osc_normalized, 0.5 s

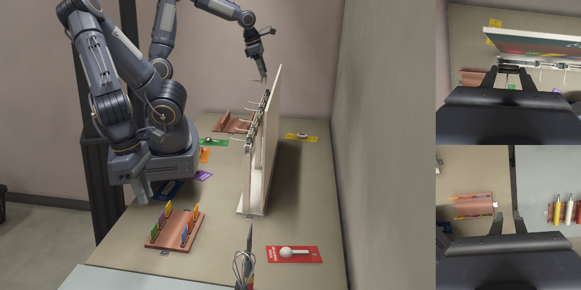R -27 -503 223, 23 -11 -97, -40 -91 0, 24. L 506 244 330, 32 -14 -94, -41 -91 -1, 49. Base. Camera -27 -1351 717, 19 90 -40, 98 -21 0

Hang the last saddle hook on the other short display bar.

[0.001, -0.002, -0.001, 0.000, 0.000, 0.000, 0.57, 0.010, -0.184, -0.167, 0.000, 0.000, 0.000, 0.45, 0.000, 0.000, 0.000]
